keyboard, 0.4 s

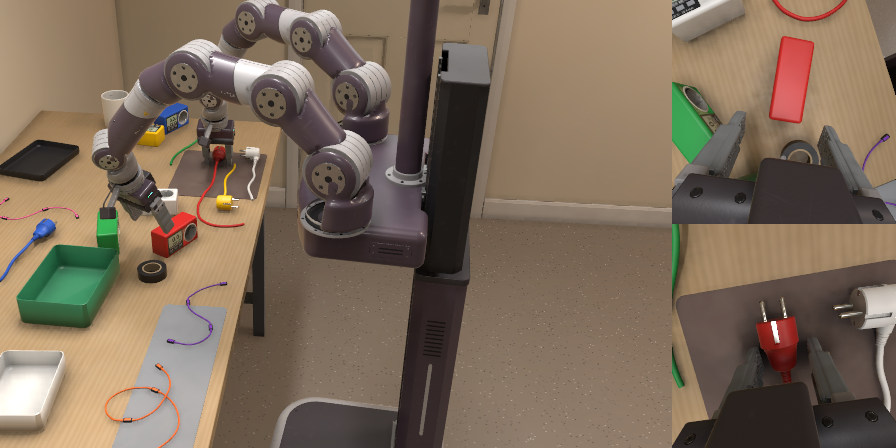R -282 948 1901, 0 97 26, 100 0 0, 50. L -362 864 1430, 21 91 36, 85 1 -52, 81. Base. Camera 1766, 2 51 86, 100 -4 0

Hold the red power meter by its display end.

R> e1 x40
